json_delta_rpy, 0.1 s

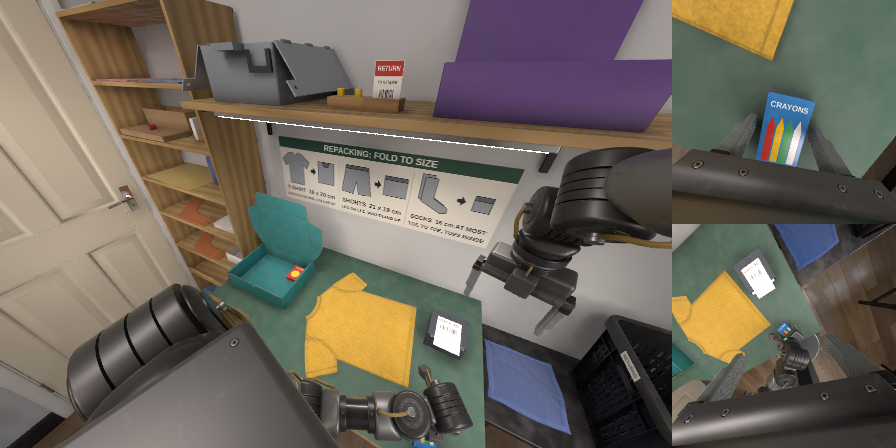R 526 31 420, 0 0 -100, 0 -100 0, 110. L 416 41 16, 11 8 -99, 56 -83 0, 73. Base. Head 46 34. Camera 112 63 796, 58 59 -56, 72 -70 0

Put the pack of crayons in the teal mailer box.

{"left": {"position": {"x": 0.2, "y": 0.0, "z": 0.3}, "grip": 0.63}}
